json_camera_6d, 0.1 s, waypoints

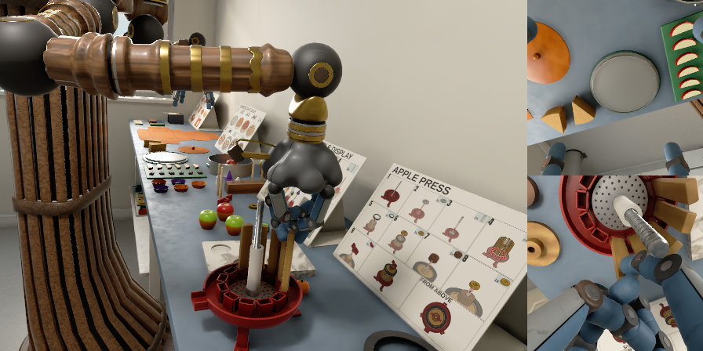R 51 108 650, -8 93 37, 74 -19 64, 0, tips 0 34 120, 21 0 181, 0 17 180, 18 0 147. L -335 -354 1795, -9 96 28, 72 25 -65, 195, tips 0 110 179, 110 0 179, 0 -110 179, -110 0 179. Base. Camera 479, 9 -96 -28
{"right": {"position": [0.051, 0.108, 0.650], "rotation": [-0.664, -0.328, 0.672, 0.743, -0.189, 0.642], "gripper": 0.000, "thumb": [0.000, 0.034, 0.120], "index": [0.021, 0.000, 0.181], "middle": [0.000, 0.017, 0.180], "ring": [0.018, 0.000, 0.147]}, "left": {"position": [-0.335, -0.354, 1.795], "rotation": [0.689, -0.144, 0.710, 0.719, 0.254, -0.647], "gripper": 0.195, "thumb": [0.000, 0.110, 0.179], "index": [0.110, 0.000, 0.179], "middle": [0.000, -0.110, 0.179], "ring": [-0.110, 0.000, 0.179]}, "base": [0.000, 0.000, 0.000]}

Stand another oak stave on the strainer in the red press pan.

{"right": {"position": [0.052, 0.110, 0.650], "rotation": [-0.656, -0.325, 0.681, 0.751, -0.196, 0.630], "gripper": 0.001, "thumb": [0.000, 0.034, 0.121], "index": [0.014, 0.005, 0.178], "middle": [0.005, 0.009, 0.177], "ring": [0.018, 0.000, 0.146]}, "left": {"position": [-0.336, -0.354, 1.795], "rotation": [0.689, -0.143, 0.710, 0.719, 0.253, -0.647], "gripper": 0.195, "thumb": [0.000, 0.110, 0.179], "index": [0.110, 0.000, 0.179], "middle": [0.000, -0.110, 0.179], "ring": [-0.110, 0.000, 0.179]}, "base": [0.000, 0.000, 0.000]}
